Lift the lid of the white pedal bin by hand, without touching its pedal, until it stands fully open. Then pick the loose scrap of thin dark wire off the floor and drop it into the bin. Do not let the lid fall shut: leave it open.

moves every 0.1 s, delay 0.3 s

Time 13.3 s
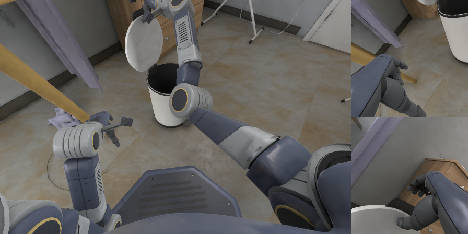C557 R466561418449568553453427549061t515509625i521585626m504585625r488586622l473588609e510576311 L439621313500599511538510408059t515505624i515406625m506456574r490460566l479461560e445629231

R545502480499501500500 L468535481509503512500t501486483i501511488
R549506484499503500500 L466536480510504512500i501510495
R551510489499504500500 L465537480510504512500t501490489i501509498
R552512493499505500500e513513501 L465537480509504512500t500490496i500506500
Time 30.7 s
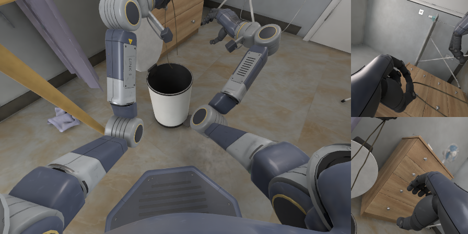C557 R535574402461570560463428559062t515508625i521585626m504585625r488586622l473588609e526597308 L496543395510553584438570464000t519457607i521446608m507455563r490457556l478458551e461596301

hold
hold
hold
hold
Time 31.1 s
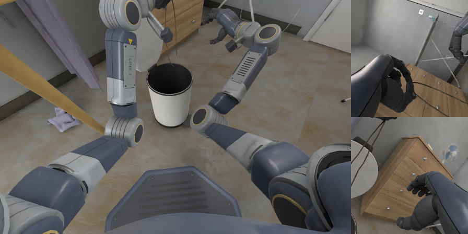C557 R535574402461570560463428559062t515508625i521585626m504585625r488586622l473588609e526597308 L496543395510553584438570464000t519457607i521446608m507455563r490457556l478458551e461596301

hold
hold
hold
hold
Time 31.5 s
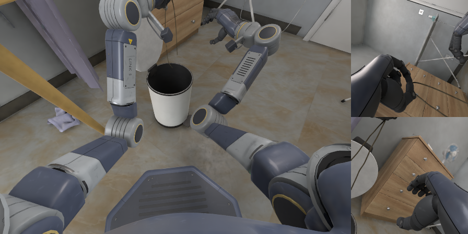C557 R535574402461570560463428559062t515508625i521585626m504585625r488586622l473588609e526597308 L496543395510553584438570464000t519457607i521446608m507455563r490457556l478458551e461596301

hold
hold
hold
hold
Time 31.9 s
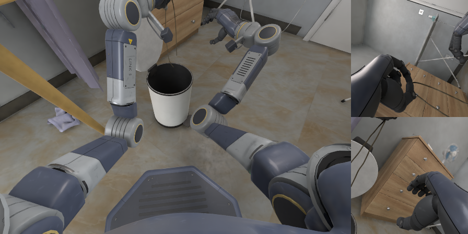C557 R535574402461570560463428559062t515508625i521585626m504585625r488586622l473588609e526597308 L496543395510553584438570464000t519457607i521446608m507455563r490457556l478458551e461596301

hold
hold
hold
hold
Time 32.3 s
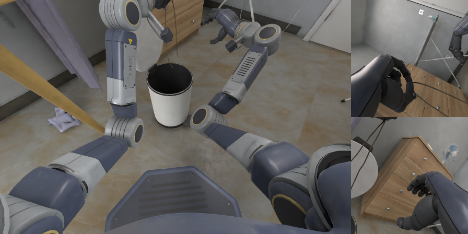C557 R535574402461570560463428559062t515508625i521585626m504585625r488586622l473588609e526597308 L496543395510553584438570464000t519457607i521446608m507455563r490457556l478458551e461596301

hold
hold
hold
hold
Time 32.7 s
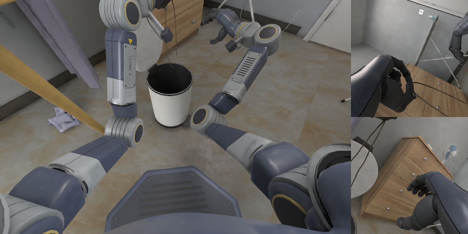C557 R535574402461570560463428559062t515508625i521585626m504585625r488586622l473588609e526597308 L496543395510553584438570464000t519457607i521446608m507455563r490457556l478458551e461596301

L499511499498501501500
L498525498495502502500
L498535499494503503500
L498541499493503504500
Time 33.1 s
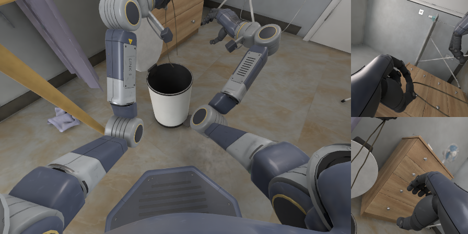C557 R535574402461570560463428559062t515508625i521585626m504585625r488586622l473588609e526597309 L495545395510554584438569463000t519457607i521446608m507455563r490457556l478458551e461597301

L498547499492503504500
L498550499491504504500
L498551500491504504500
L498551500491504504500
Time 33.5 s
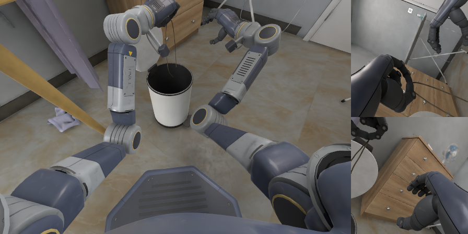C557 R535574402461570560463428559062t515508625i521585626m504585625r488586622l473588609e526597308 L495563394511563577432561459000t519457607i521446608m507455563r490457556l478458551e458603297

L498551499491504504500
L497550499492504504500
L498550499492504505500
L498550500491504505500
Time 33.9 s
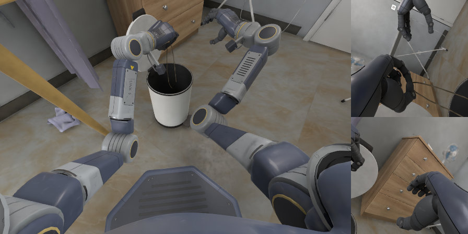C557 R535574402461570560463428559062t515508625i521585626m504585625r488586622l473588609e526597308 L494587394511574567426551456000t519457607i521446608m507455563r490457556l478458551e455609292

L498546500492504504500
L498540499493503503500
L499532499494503502500
L500524499496502502500
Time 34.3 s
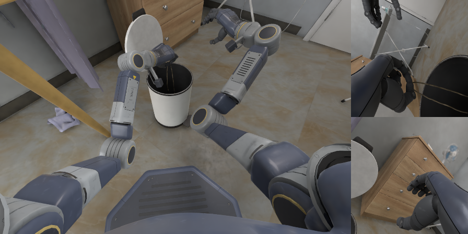C557 R535574402461570560463428559062t515508625i521585626m504585625r488586622l473588609e526597308 L493610394509582556420540455000t519457607i521446608m507455563r490457556l478458551e452612289

L500512499498501501500
L500503499
L499499500
hold
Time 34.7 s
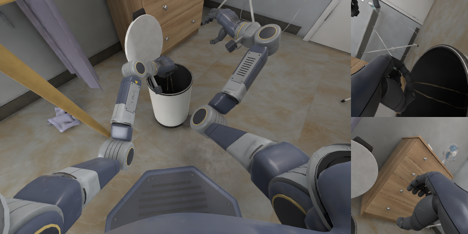C557 R535574402461570560463428559062t515508625i521585626m504585625r488586622l473588609e526597308 L493621393508586551418535455000t519457607i521446608m507455563r490457556l478458551e452613288

hold
hold
hold
L501498500
hold
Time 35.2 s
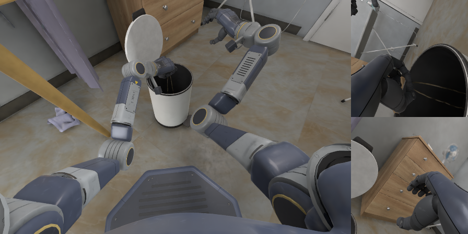C557 R535574402461570560463428559062t515508625i521585626m504585625r488586622l473588609e526597308 L493621393509586551418535455000t519457607i521446608m507455563r490457556l478458551e452613288

hold
hold
Lt500489493i500510495
Lt500498504i498500507m500500501
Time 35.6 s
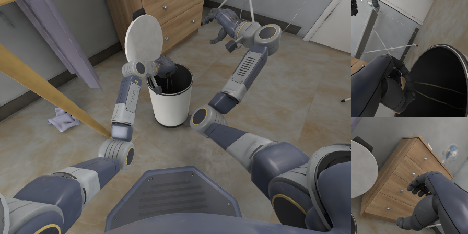C557 R535574402461570560463428559062t515508625i521585626m504585625r488586622l473588609e526597308 L493620394509586551418535455000t519457607i521446608m507455563r490457556l478458551e452612288

Lt499520517i496478518m500501505r500502502l500501501
Lt499543517i494455516m500502507r500501503
Lt496548511i496454507m500501508r500502508l500501504
Lt498535502i498471499m500500506r500501505l501501505
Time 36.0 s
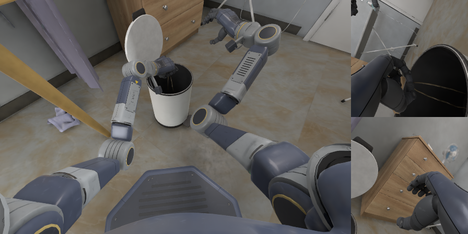C557 R535574402461570560463428559062t515508625i521585626m504585625r488586622l473588609e526597308 L493620394509586551418535455000t519457610i521447612m507455563r490457556l478458551e452612288

Lt497518498m500499505l501501504
Lt499509498i500495499r500500502
Lr500500502l500500502
Li500498499r500500502
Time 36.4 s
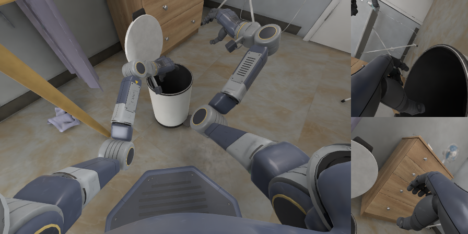C557 R535574402461570560463428559062t515508625i521585626m504585625r488586622l473588609e526597308 L493620394509586551418535455064t516506625i516398625m507457572r490459562l478460555e452613288

Lr500500502l500500502
L499497498
L496488492
L493478485r500501501l501500501
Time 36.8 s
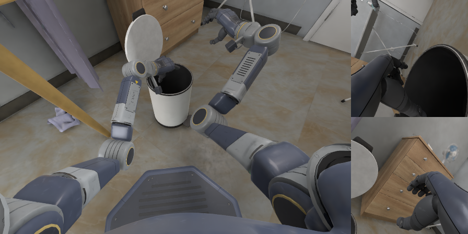C557 R535574402461570560463428559062t515508625i521585626m504585625r488586622l473588609e526597308 L493620394509586551418535455071t515512623i516396624m507456574r490459564l478460557e452612288

L490472480501500499500
L487470475502501498500
L485472469503502496500l500501501
L484476467503503495500
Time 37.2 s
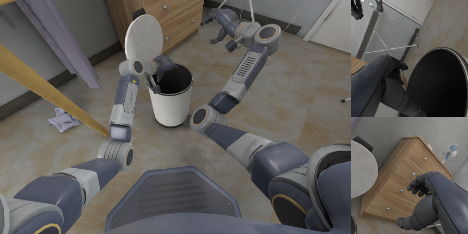C557 R535574402461570560463428559062t515508625i521585626m504585625r488586622l473588609e526597308 L491614389509586551418535455070t515512623i516398625m507456574r490460566l479460559e451614287

L484481468504504495500
L486485472504503495500
L488489477503502495500
L491492483502502497500
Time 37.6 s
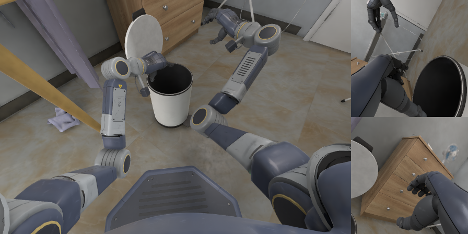C557 R535574402461570560463428559062t515508625i521585626m504585625r488586622l473588609e526597309 L484602376516582555419542460070t515512623i516398625m507456574r490460566l479461560e447619280

L496496491
hold
hold
hold
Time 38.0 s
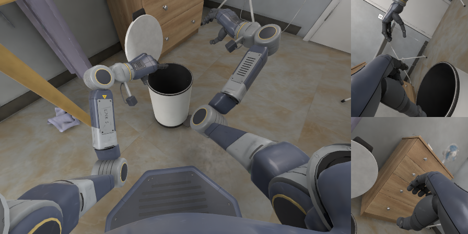C557 R535574402461570560463428559062t515508625i521585626m504585625r488586622l473588609e526597309 L480598367522579558420548464070t515512623i516398625m507456574r490460566l479461560e446621276

hold
hold
hold
hold
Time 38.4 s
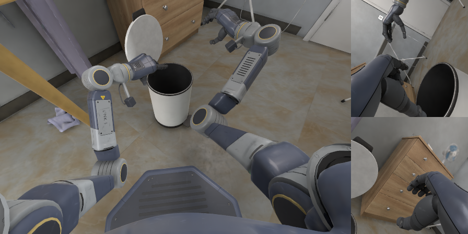C557 R535574402461570560463428559062t515508625i521585626m504585625r488586622l473588609e526597309 L480598367522579558420548464070t515512623i516398625m507456574r490460566l479461560e446621276

hold
hold
hold
hold
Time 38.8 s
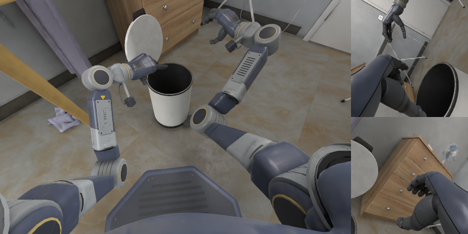C557 R535574402461570560463428559062t515508625i521585626m504585625r488586622l473588609e526597309 L480598367522579558420548464070t515512623i516398625m507456574r490460566l479461560e446621276

done
